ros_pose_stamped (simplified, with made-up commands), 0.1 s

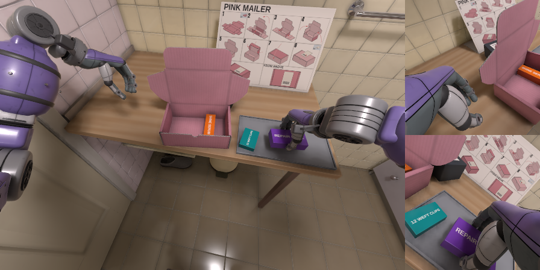R 496 -209 878, 0 0 -100, 100 3 0, 50, tips 15 14 124, 21 79 125, 4 79 125, -13 79 121. L 552 289 960, -20 -29 -94, -93 37 9, 24, tips 15 -28 124, 21 -66 125, 4 -67 125, -13 -67 121. Base. Head 7 53. Camera 166 9 1287, 60 7 -79, 12 -99 0
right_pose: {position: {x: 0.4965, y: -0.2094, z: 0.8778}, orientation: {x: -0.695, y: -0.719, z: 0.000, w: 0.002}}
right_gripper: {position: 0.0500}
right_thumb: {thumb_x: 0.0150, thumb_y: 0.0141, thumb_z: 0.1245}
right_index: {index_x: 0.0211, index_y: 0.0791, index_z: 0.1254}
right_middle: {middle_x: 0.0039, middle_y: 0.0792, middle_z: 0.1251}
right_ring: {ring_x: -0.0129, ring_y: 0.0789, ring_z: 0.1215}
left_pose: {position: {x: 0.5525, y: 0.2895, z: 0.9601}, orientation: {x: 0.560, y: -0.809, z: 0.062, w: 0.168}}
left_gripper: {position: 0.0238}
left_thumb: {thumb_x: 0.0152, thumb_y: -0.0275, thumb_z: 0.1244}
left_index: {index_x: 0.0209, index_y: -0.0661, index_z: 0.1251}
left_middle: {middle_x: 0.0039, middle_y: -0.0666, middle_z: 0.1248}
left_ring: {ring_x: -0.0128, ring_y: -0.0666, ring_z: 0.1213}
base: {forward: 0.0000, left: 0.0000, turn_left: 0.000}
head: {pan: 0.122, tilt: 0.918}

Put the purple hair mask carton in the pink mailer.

right_pose: {position: {x: 0.4966, y: -0.2096, z: 0.8897}, orientation: {x: -0.695, y: -0.719, z: 0.000, w: 0.002}}
right_gripper: {position: 0.0350}
right_thumb: {thumb_x: 0.0147, thumb_y: 0.0275, thumb_z: 0.1226}
right_index: {index_x: 0.0210, index_y: 0.0713, index_z: 0.1245}
right_middle: {middle_x: 0.0039, middle_y: 0.0754, middle_z: 0.1246}
right_ring: {ring_x: -0.0128, ring_y: 0.0767, ring_z: 0.1211}
left_pose: {position: {x: 0.5525, y: 0.2895, z: 0.9600}, orientation: {x: 0.559, y: -0.810, z: 0.062, w: 0.167}}
left_gripper: {position: 0.0240}
left_thumb: {thumb_x: 0.0150, thumb_y: -0.0277, thumb_z: 0.1244}
left_index: {index_x: 0.0215, index_y: -0.0657, index_z: 0.1251}
left_middle: {middle_x: 0.0039, middle_y: -0.0661, middle_z: 0.1247}
left_ring: {ring_x: -0.0128, ring_y: -0.0665, ring_z: 0.1213}
